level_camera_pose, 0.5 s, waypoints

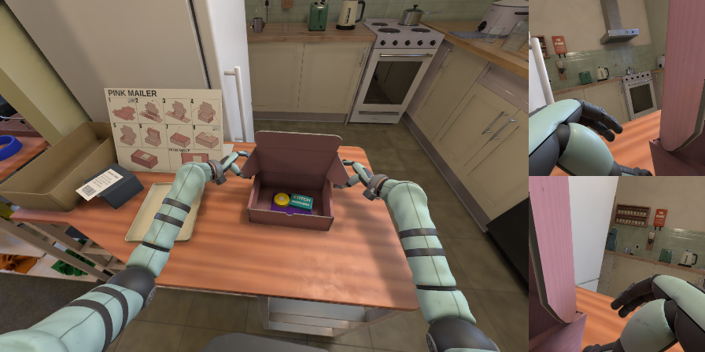R 227 479 444, -62 70 34, 6 -39 92, 50, tips 18 9 105, 18 72 106, 4 72 106. L -62 476 488, 70 70 15, -21 40 -89, 51, tips 19 -8 105, 18 -72 106, 3 -72 105. Base. Head 9 38. Camera 1347, -2 73 69, 100 2 0
R557620361438570534506461592050t500500500i500500500m500500500 L485619372570570515479540411051t500500500i500500500m500500500 B500500500 E500500

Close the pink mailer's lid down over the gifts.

R556608356432560542491436577052t495498500i500500499m500500499 L484606367578559521469565431053t494502500 B499500500
